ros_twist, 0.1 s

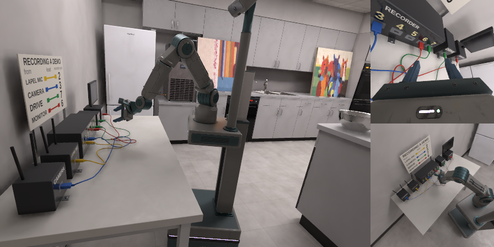R 606 131 156, 81 -35 -46, 16 -62 76, 60. Base. Camera 212 1207 470, -2 -96 -29, -100 -1 8

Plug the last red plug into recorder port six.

twist: {linear: {x: -0.005, y: -0.001, z: 0.003}, angular: {x: 0.00, y: 0.00, z: 0.00}}
gripper: {position: 0.060}
cmd_vel: {linear: {x: 0.000, y: 0.000}, angular: {z: 0.00}}
